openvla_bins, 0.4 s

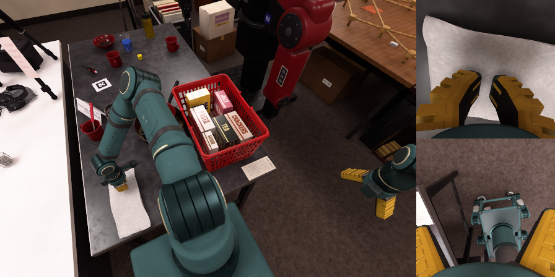R 449 163 574, 0 57 82, 42 75 -51, 87. L -380 203 872, 0 57 82, 44 74 -51, 13. Camera 1613, 0 -57 -82

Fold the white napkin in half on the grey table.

128 128 128 128 128 128 254 125 112 78 129 121 118 34
